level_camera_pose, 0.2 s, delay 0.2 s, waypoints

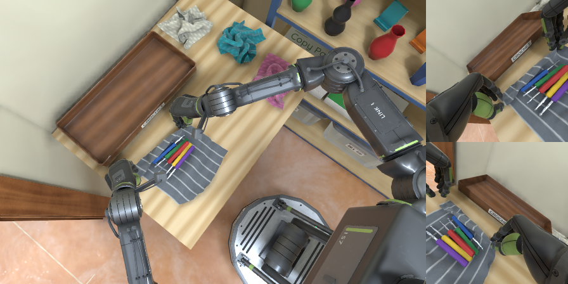R -91 876 285, -11 98 -18, -89 -2 45, 0, tips 15 39 126, 21 51 126, 4 48 126, -13 47 122, -27 49 110. L -226 873 126, 7 100 6, 57 1 -82, 9, tips 14 -34 124, 22 -57 126, 4 -58 126, -13 -59 122, -28 -60 109. Base. Camera 933, 1 97 25, 100 -1 0
R477719321489598482411498545000t500500500i500500500m500500500r500500500l500500500 L443718281507600506557501418009t500500500i500500500m500500500r500500500l500500500 B500500500

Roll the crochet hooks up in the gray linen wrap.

R477719321488598482411497545000t501519493i499489496m501496498l500501500 L443718283505600504534502406021t500504500i499492500m500494500r500495500l500495500 B500499500
